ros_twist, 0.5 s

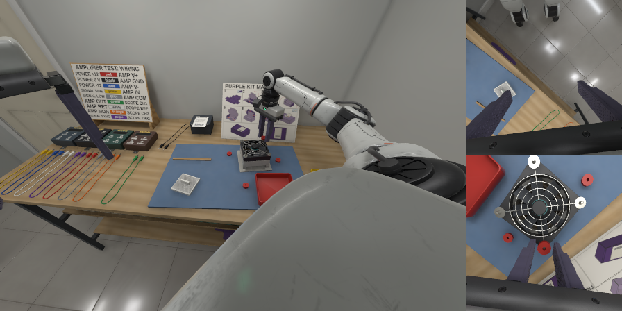R 437 -601 108, 0 0 -100, 98 -20 0, 34. L 441 15 363, 0 0 -100, 0 100 0, 128. Base. Head -47 43. Camera 127 -60 550, 50 -53 -68, -73 -69 0

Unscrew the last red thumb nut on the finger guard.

right_twist: {linear: {x: 0.000, y: -0.001, z: 0.000}, angular: {x: 0.00, y: 0.00, z: -1.59}}
right_gripper: {position: 0.034}
left_twist: {linear: {x: 0.000, y: 0.000, z: 0.000}, angular: {x: 0.00, y: 0.00, z: 0.00}}
left_gripper: {position: 0.128}
cmd_vel: {linear: {x: 0.000, y: 0.000}, angular: {z: 0.000}}
head: {pan: 0.00, tilt: 0.00}
